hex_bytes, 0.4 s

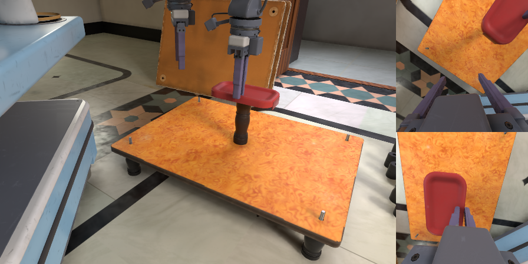R 103 247 645, -1 100 0, -52 0 -85, 11. L -49 211 799, 0 100 0, 16 0 -99, 80. Camera 515, 1 49 87, 100 -1 0

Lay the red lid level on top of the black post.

802801890800800801E57800801800800800801000
